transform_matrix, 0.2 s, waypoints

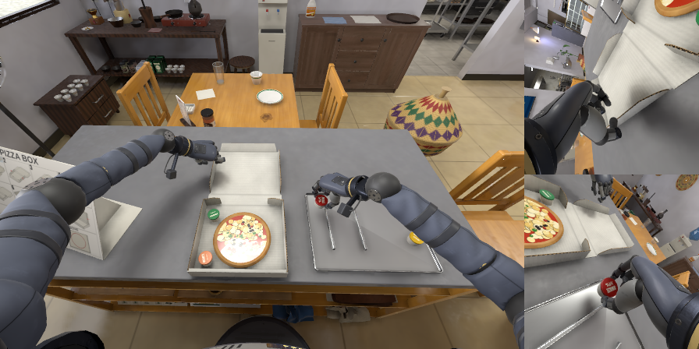R 513 -177 93, 7 5 -100, 76 65 9, 20, tips 15 22 124, 15 70 125, 6 46 63, -10 42 56, -22 42 51. L 686 219 67, 42 1 -91, -9 100 -3, 14, tips 17 -26 106, 17 -67 107, 6 -43 74, -10 -41 66, -21 -39 60. Base. Camera 127 3 679, 64 2 -77, 4 -100 0
right matrix: -0.648 0.759 0.066 0.513 0.762 0.646 0.055 -0.177 -0.001 0.086 -0.996 0.093; gripper: 0.020; thumb: 0.015 0.022 0.124; index: 0.015 0.070 0.125; middle: 0.006 0.046 0.063; ring: -0.010 0.042 0.056; little: -0.022 0.042 0.051
left matrix: -0.902 -0.090 0.422 0.686 -0.093 0.996 0.013 0.219 -0.421 -0.027 -0.906 0.067; gripper: 0.014; thumb: 0.017 -0.026 0.106; index: 0.017 -0.067 0.107; middle: 0.006 -0.043 0.074; ring: -0.010 -0.041 0.066; little: -0.021 -0.039 0.060
base: 0.000 0.000 0.000

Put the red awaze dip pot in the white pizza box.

right matrix: -0.681 0.729 0.064 0.506 0.732 0.679 0.056 -0.123 -0.002 0.085 -0.996 0.092; gripper: 0.005; thumb: 0.016 0.036 0.121; index: 0.017 0.057 0.122; ring: -0.011 0.042 0.057
left matrix: -0.902 -0.090 0.422 0.686 -0.093 0.996 0.013 0.219 -0.421 -0.028 -0.907 0.067; middle: 0.006 -0.044 0.074; little: -0.021 -0.039 0.059
